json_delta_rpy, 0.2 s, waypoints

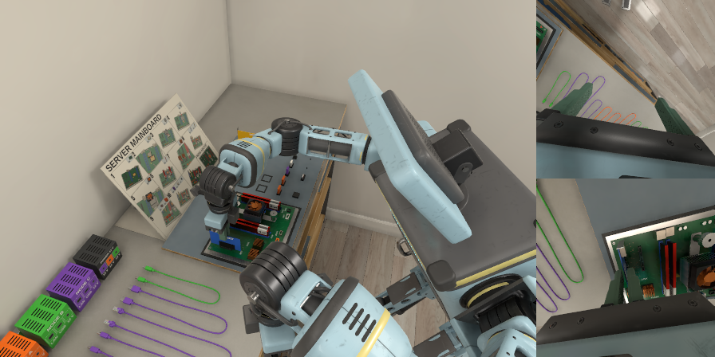R 583 -208 95, 0 0 -100, -49 -87 0, 9. L 526 199 299, 0 0 -100, 0 100 0, 110. Base. Camera 585 462 947, -14 -71 -69, -98 18 0

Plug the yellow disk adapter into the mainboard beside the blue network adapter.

{"right": {"position": {"x": -10.6, "y": -34.1, "z": 39.3}, "rotation": {"roll": -0.4, "pitch": 0.2, "yaw": -0.1}, "grip": 0.14}, "left": {"position": {"x": -0.3, "y": 0.2, "z": 0.3}}, "base": {"forward": -0.1, "left": 0.4, "turn_left": 0.0}}
